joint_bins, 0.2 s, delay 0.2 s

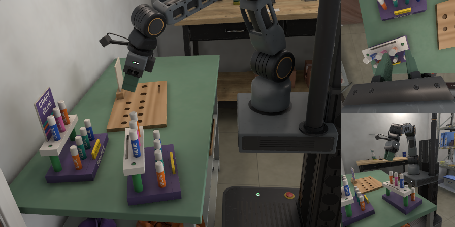R joints -40 16 87 -15 58 40, 485 303 287, 40 4 -92, 10 -100 0, 30. Torso joints 465. Base. Camera 197 1151 678, 18 -85 -49, -98 -15 -10

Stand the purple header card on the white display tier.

144 132 130 111 134 174 65 128 128 128 128
